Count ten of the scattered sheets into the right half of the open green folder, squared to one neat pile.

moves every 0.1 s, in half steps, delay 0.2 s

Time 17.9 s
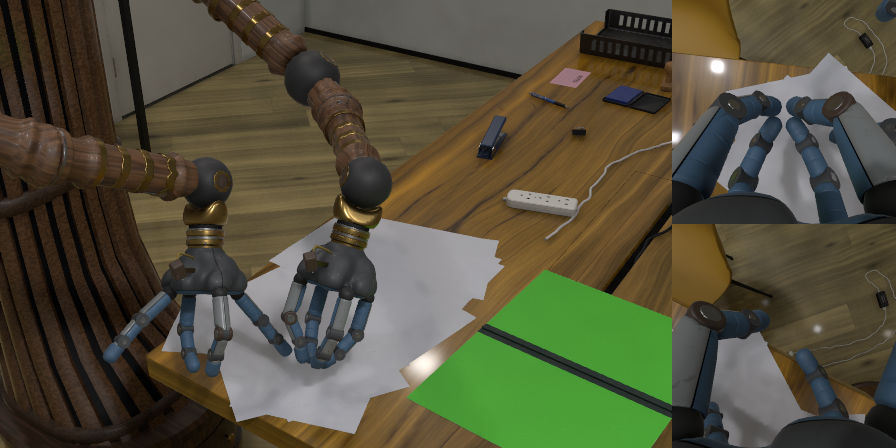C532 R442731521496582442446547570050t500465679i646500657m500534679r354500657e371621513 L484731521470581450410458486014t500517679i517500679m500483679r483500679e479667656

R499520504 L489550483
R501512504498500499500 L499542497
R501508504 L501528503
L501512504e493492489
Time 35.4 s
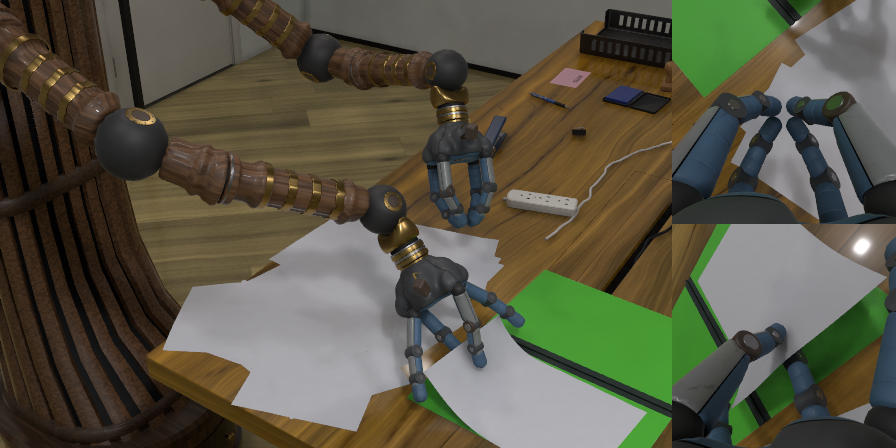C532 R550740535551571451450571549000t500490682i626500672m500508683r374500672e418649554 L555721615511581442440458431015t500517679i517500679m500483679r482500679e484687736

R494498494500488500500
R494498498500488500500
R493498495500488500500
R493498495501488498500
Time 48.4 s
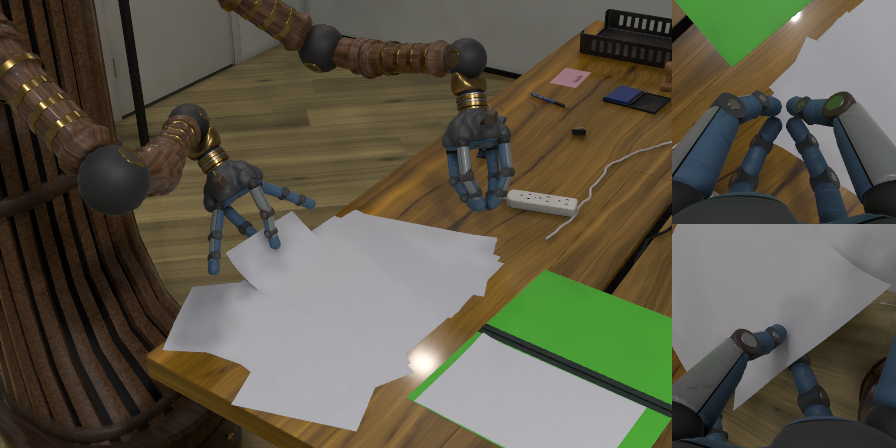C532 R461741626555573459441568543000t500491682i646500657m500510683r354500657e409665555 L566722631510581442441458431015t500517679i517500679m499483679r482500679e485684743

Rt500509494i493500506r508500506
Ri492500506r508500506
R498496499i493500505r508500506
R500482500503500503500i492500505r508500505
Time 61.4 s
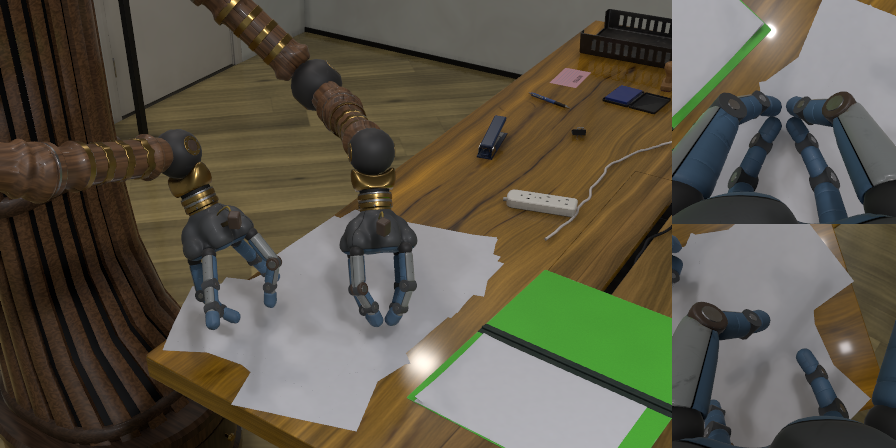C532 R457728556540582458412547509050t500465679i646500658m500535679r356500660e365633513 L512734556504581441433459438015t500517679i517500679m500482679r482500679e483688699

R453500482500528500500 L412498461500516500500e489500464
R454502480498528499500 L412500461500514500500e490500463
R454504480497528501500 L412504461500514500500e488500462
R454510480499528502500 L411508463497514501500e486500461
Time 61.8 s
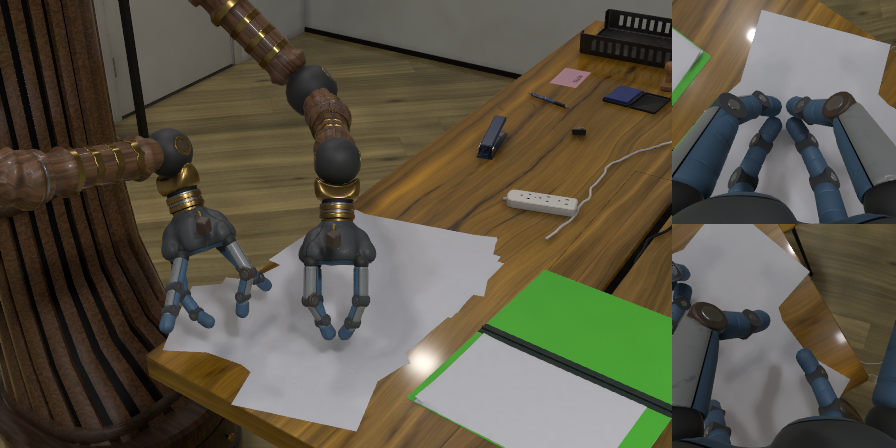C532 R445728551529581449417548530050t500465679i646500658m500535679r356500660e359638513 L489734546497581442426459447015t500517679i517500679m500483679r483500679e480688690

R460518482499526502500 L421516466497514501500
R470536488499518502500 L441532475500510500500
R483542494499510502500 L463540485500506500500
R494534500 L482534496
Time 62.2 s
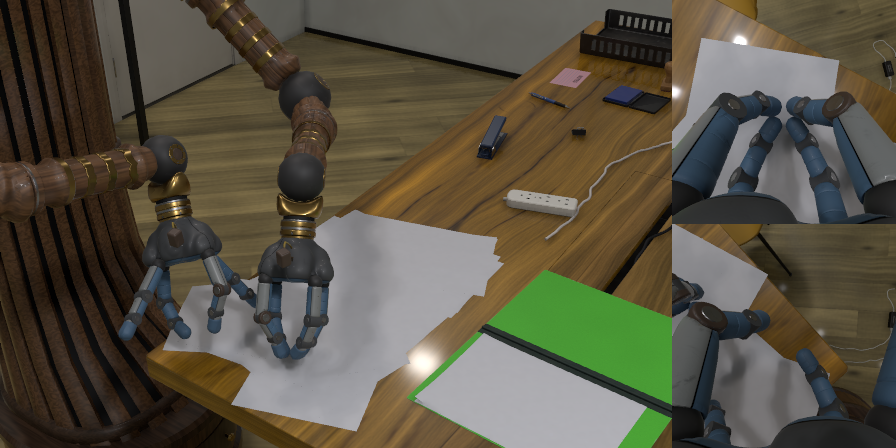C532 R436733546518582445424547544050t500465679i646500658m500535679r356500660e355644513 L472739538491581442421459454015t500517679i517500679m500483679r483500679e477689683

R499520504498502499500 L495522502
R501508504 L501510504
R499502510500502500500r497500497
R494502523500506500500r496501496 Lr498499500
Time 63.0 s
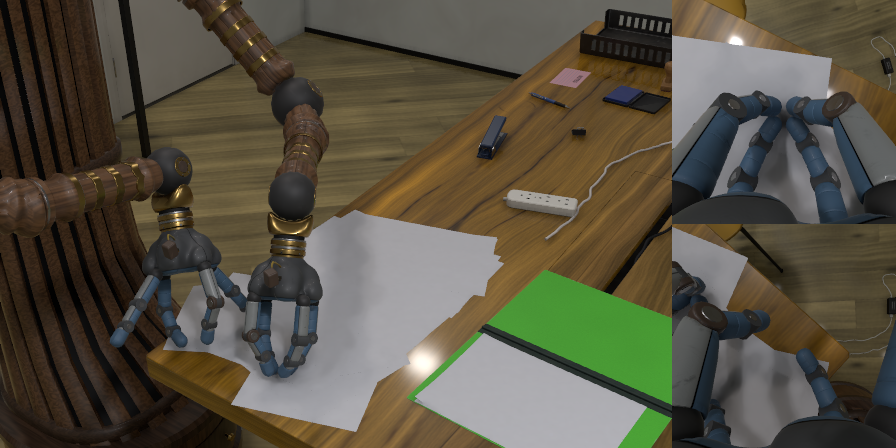C532 R433738554512582444430547554050t500465679i646500658m500535679r356499660e359654518 L470744537490581442421459456013t500517679i517500679m501484678r484501678e474691683

R487498586497524501500r495502494e594512539 Lm498497502r498498502
R489498587499526502500r495501494e597504543 Lr497497502
R489498579499524502500r496500495e586504545 Lm497496502
R493498563499518502500e567502538
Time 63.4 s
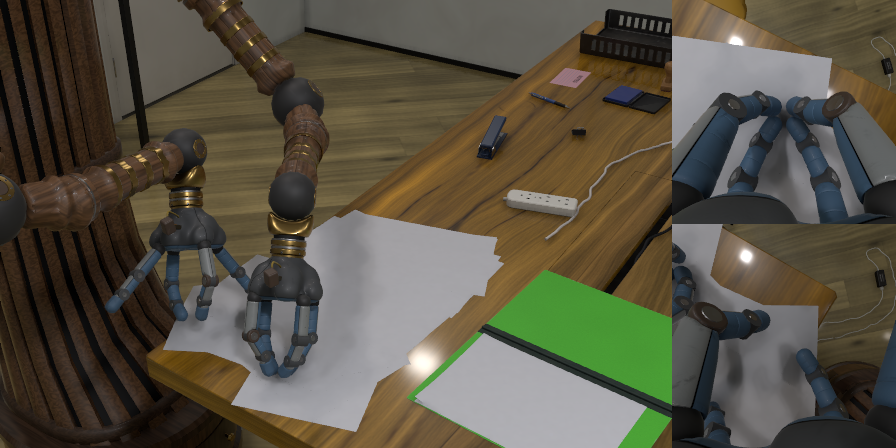C532 R430738573501582442442548566050t500465679i646500658m500535679r355501658e377659526 L470744537490581442421459456013t500517679i517500679m501484678r484501678e474691683

R495496545499512502500r495500494e551490524 L502496505
R498488529501502498500r495500493e537478511 L508478513r497497502e514492509
R503480522502494494500r496500494e530466500 L522460529e522490522
R505474527503488492500r498500498e534454499 L540450548500498500500m501500500r501501500e524494540
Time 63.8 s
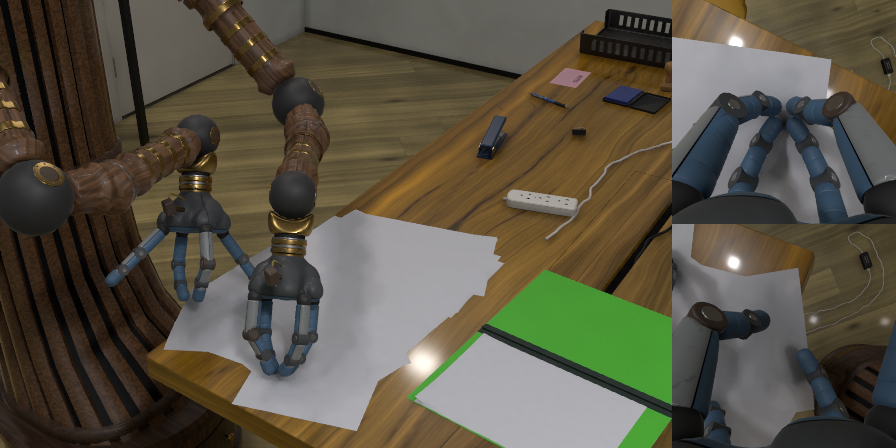C532 R429738582496581442448548571050t500465679i646500658m500535679r355500659e387659532 L471743538490581442421459456015t500517679i517500679m499482679r482499679e474691683

R509472535501486490500e545446505 L559452563500494500500m502502499r502502499e522496552
R511480542503486491500r498500499e549446513 L569462571499492502500e518500557
R512488544505486491500e549450517 L572474572499492502500r501501499e514502558
R511494546506484489500e550454522 L575480571500492500500e511502555
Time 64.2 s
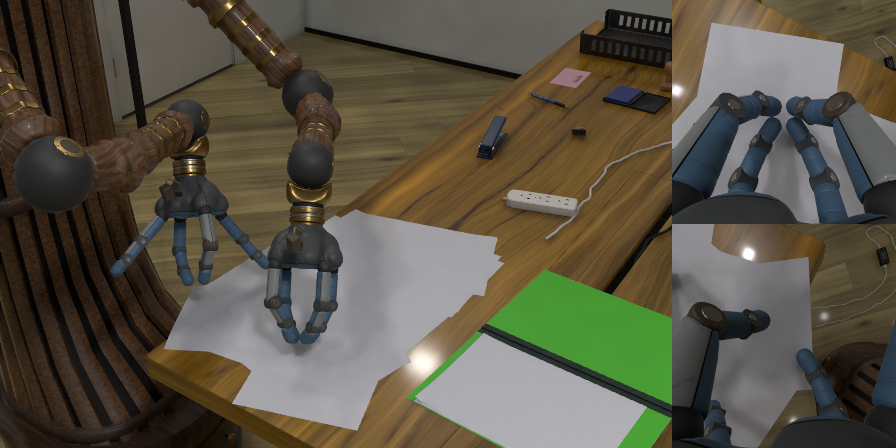C532 R431732589507582443445551567050t500465679i646500658m500535679r356500660e396649533 L481734549492581441422459453016t500517679i517500679m499482679r482500680e479690692

R511496548506484489500e550456528 L575484571502492501500e509500552
R513498549505486491500e545464529 L575486571502492501500e508498549
R513500549507486492500e533484526 L575486571500490500500e508498549
R510502550508486490500 L575486571501490498500e507498547
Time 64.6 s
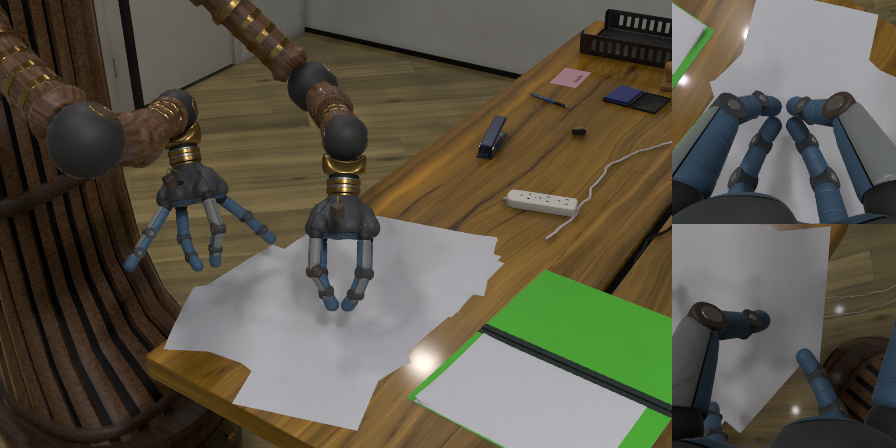C532 R434731599520583448442553562050t500465679i646500658m500535679r354500657e407639538 L498730564496581441425458448015t500517679i517500679m500482679r483500679e481691705

R510504550506484489500 L573488570503490499500e506496542
R508506549506484489500 L574488568502490501500e507492541
R504510550506486489500 L576488569500492500500e507490541
R497516550504486489500 L575488571500492500500e508490539
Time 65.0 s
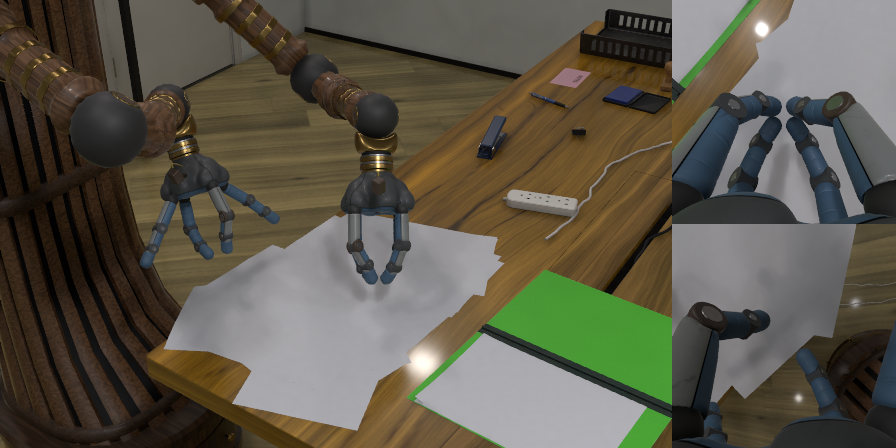C532 R438732612533583455439555557050t500465679i646500658m500535679r354500657e415639546 L517727582501581441430458442015t500517679i517500679m500482679r483500679e482691720

R490522545502486488500 L573488570502490501500e506490536
R481528536501490490500 L574488568502490501500e508488532
R477536524500494489500 L576488569500490500500e508486532
R483544511496494488500 L574488568501490498500e510486531
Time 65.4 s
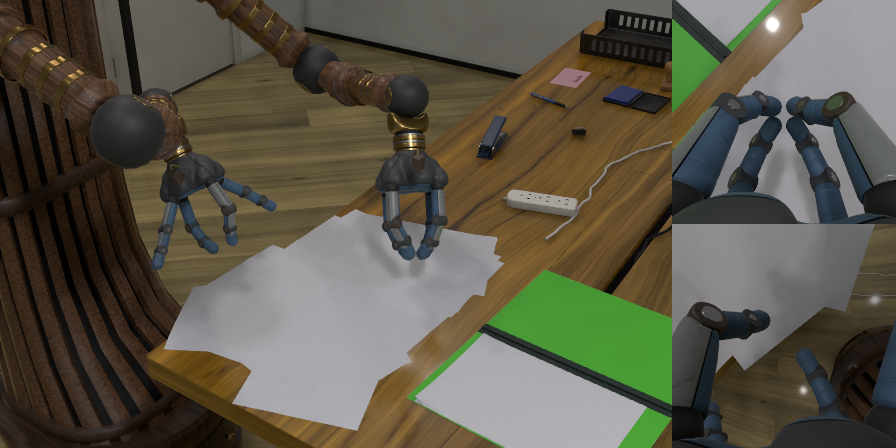C532 R437736621543581460438558552050t500465679i646500658m500535679r354500657e419643552 L532725595504581441434458438015t500517679i517500679m500482679r483500679e483690727

R496546501493496489500 L571488565501490498500e510484527
R507540492493498491500 L564490559500492500500e510484520
R512530489494500492500 L551492548500494500500e510486514
R510520489 L533494533503494499500
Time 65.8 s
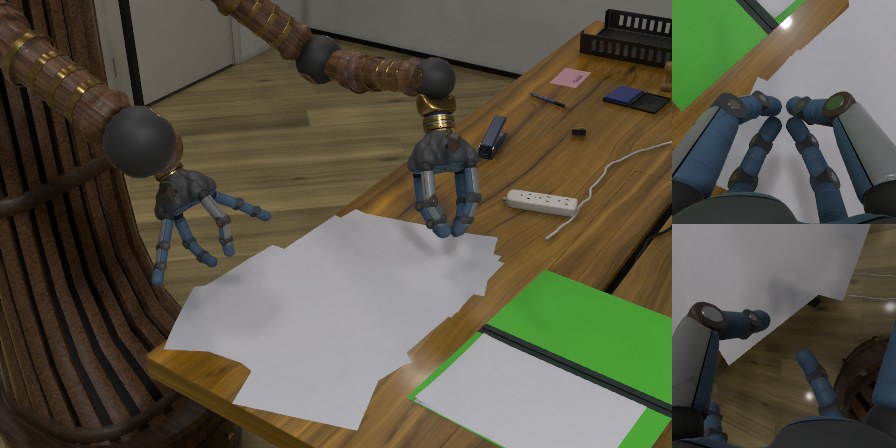C532 R436747623551575458442566547050t500465679i646500658m500535679r354500657e421652560 L551722612509580441439458433015t500517679i517500679m500482679r483500679e484687736

R505510493499500497500 L517494517
L504496506
hold
hold
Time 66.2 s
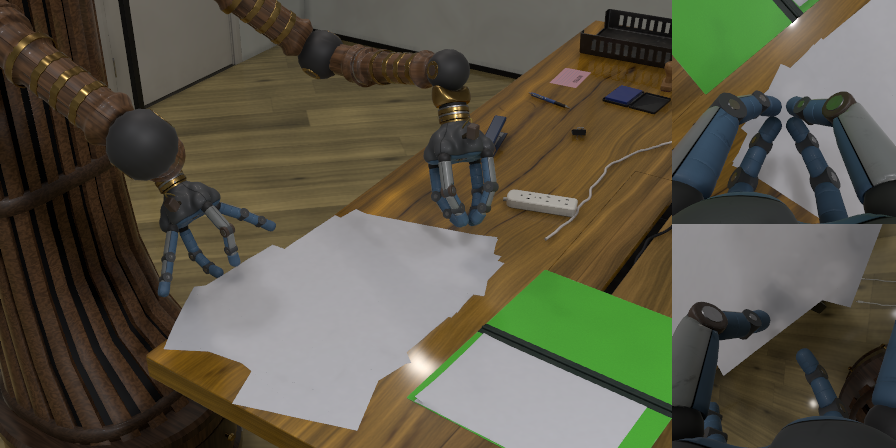C532 R438750621553573457444568546050t500465679i646500658m500535679r354500657e421653561 L556722616510581442440458431015t500517679i517500679m500482679r483500679e485685737

R498500499
hold
hold
R496500499
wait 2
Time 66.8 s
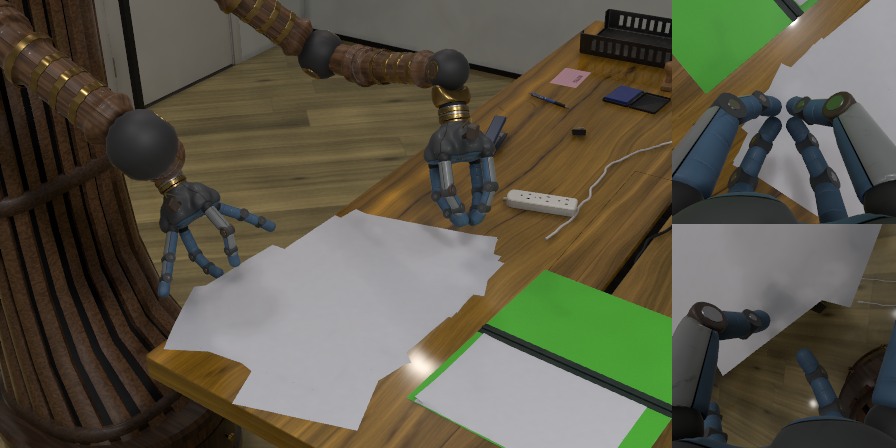C532 R438750621553573457444568546050t500465679i646500658m500535679r354500657e421653561 L556722616510581442440459431015t500517679i517500679m500482679r483500679e485685737

R523496483500502500500t500502500m500497500
R546494465500504500500t500506500m500494500
R548490466500506500500
R536488476t500506500m500494500
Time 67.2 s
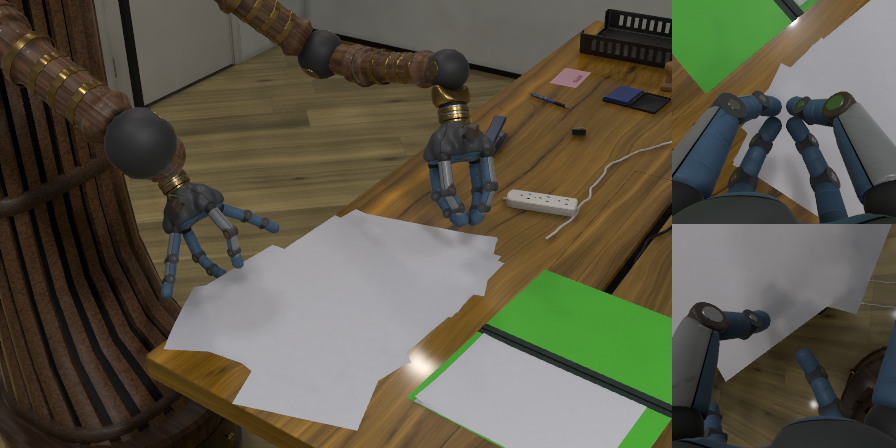C532 R443749617552573456444568547046t500468679i646500658m500533679r354500657e420650558 L556722616510581442440459431015t500517679i517500679m500482679r483500679e485685737

R524484485500504500500t500506500m500494500 L497498501
R515482493t500506500m500494500
R505482498497502497500t500506499m500494499
R500482500496500494500t500506499m500493499
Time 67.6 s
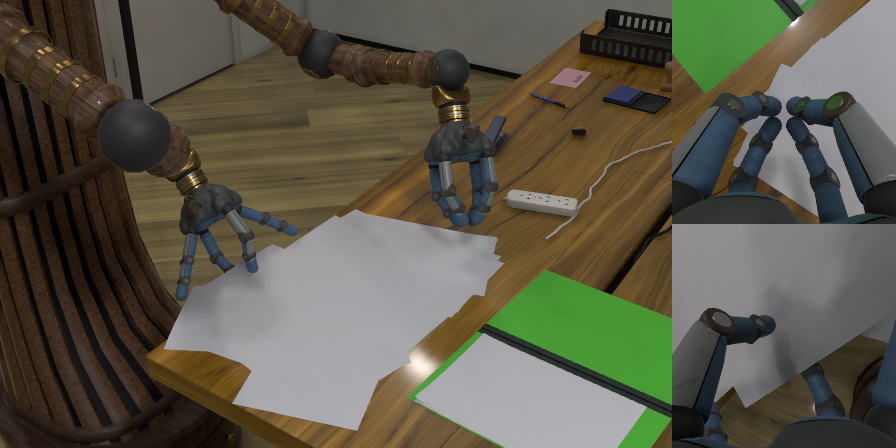C532 R449747613550573454445568549031t500476679i646500658m500526680r354500657e420646555 L556722616510581442440459431015t500517679i517500679m500482679r483500679e485686737

R499484502498500495500t500505500m500494500
R501486498t500504500m500495500
R501486496500500500500t500504500m500495500
R502486494501500503500t500505500m500494500
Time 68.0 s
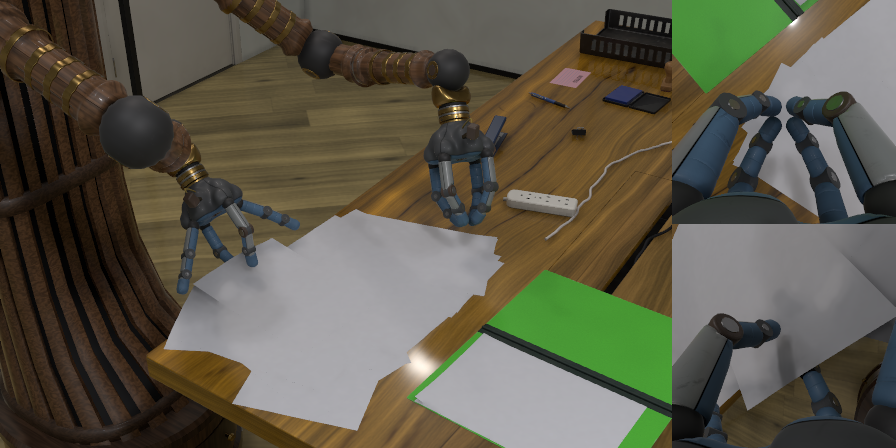C532 R450743614552571453448570548019t500481679i646500658m500520679r354500657e421645556 L556722617510581442440459431015t500517679i517500679m500482679r483500679e485686737

R504488495503500503500t500505500m500494500
R504490495503500503500t500505500m500494499
Rt500505500m500494499
Rt500505500m500494500
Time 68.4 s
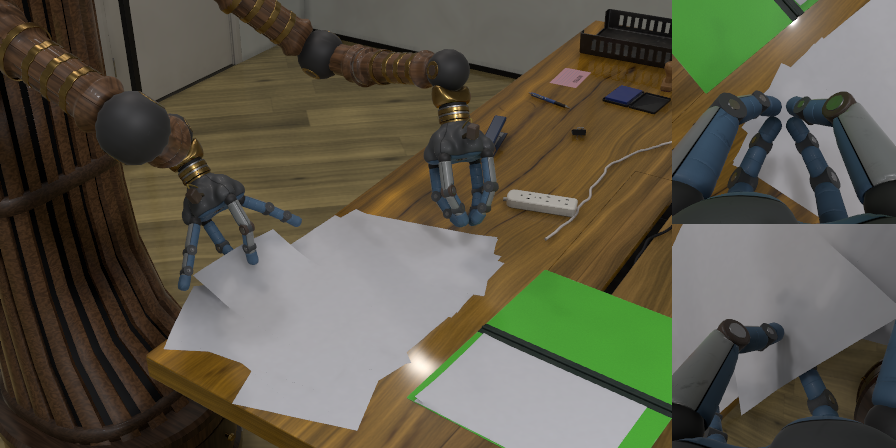C532 R451741612551573454446569549007t500487679i646500658m500514680r354500657e420642554 L556722616510581442440459431015t500517679i517500679m500482679r483500679e485686737

Rt500505500m500495500
Rt500505500m500493502
Rt500508500m500492500
Rt500507498m500492497r501500501
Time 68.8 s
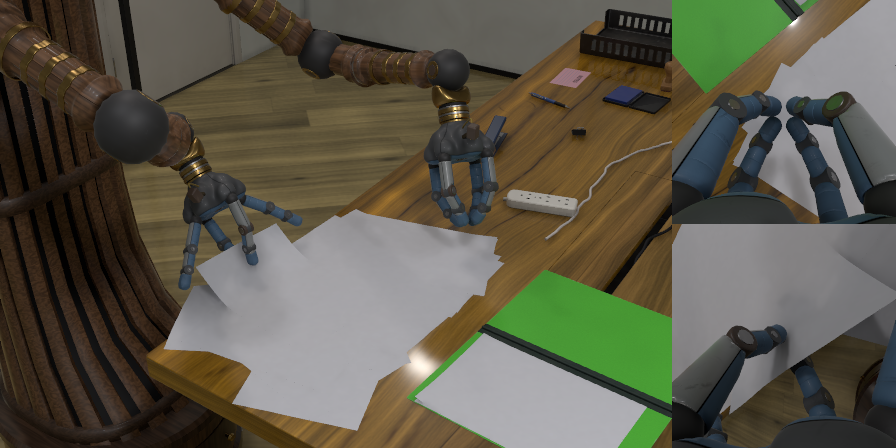C532 R451741612550573454446568549000t500491680i646500658m500509680r354500657e420642553 L556722617510581442440459431015t500517679i517500679m500482679r483500679e485686737

Rt500509494i496500503m500486494r506500505
Rt500509493i493500506r508500506
Ri492500506r508500506
Rt500510495i492500506r508500506
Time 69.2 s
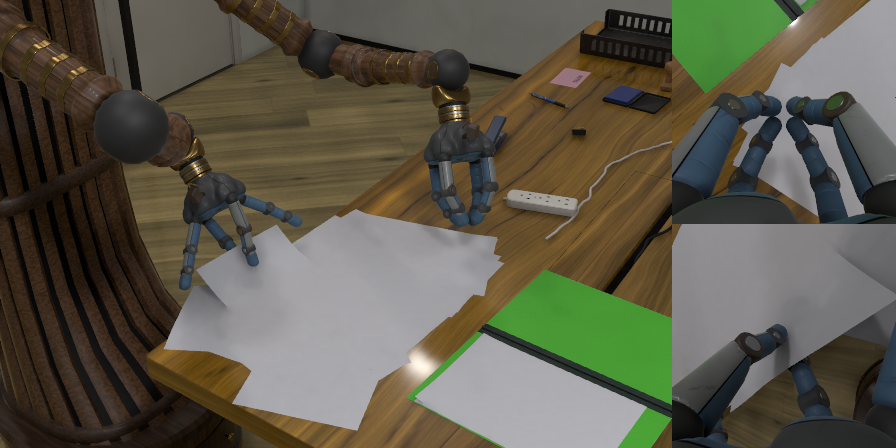C532 R451741612550573454446568549000t500491682i644500660m500509683r357500660e420642553 L556722616510581442440459431015t500517679i517500679m500482679r483500679e485686737

R498496499i492500506
R499484497503500503500i492500505r506500504
R499466497506500506500i493500505r506500504
R500438494511500510500i495500503r506500504
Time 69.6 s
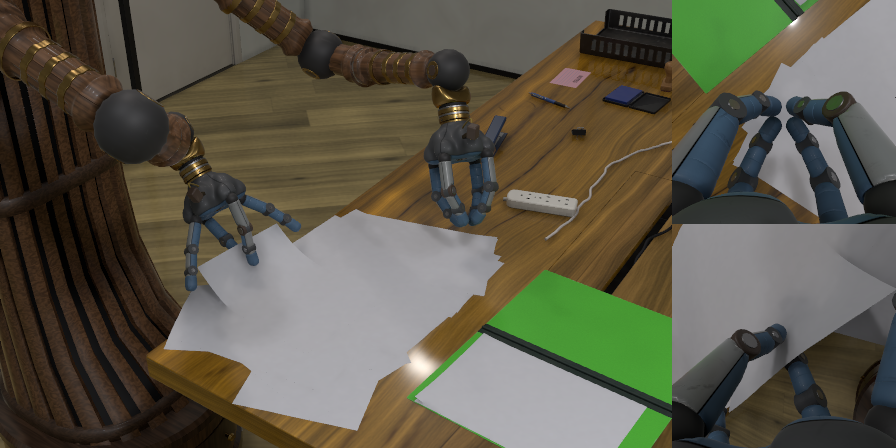C532 R451740612550573454446568549000t500490682i634500667m500508683r366500667e420641553 L556722616510581442440459431015t500517679i517500679m500482679r483500679e485686737

R505412491514500515500i496500502r505500503
R513398488516500516500e467412442
R519396483516500516500e462408444
R526400475512500515500e460410450
